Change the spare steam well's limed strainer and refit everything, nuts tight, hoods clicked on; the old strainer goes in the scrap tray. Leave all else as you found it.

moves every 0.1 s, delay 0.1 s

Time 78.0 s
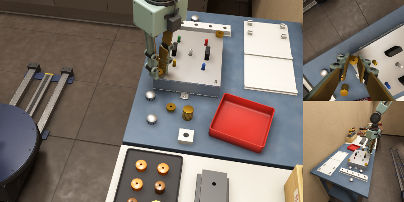C548 R503680440500600500564500577025e440497455

R500499500500458500500
R500499500500458500500
R500499500500458500500
R500498500500458500500
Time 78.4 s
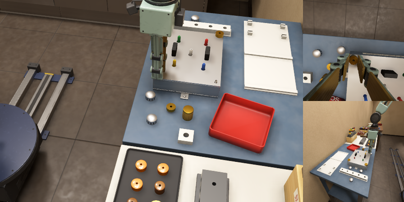C548 R503680440500600500516500599025e440497455

R500498500500458500500
R500498500500458500500
R500498500500458500500
R500498500500458500500
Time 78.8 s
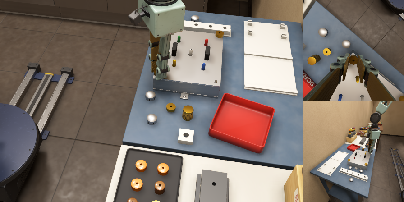C548 R503680440500600500449500586025e440497455

R500498500500458500500
R500498500500458500500
R500498500500458500500
R500498500500458500500
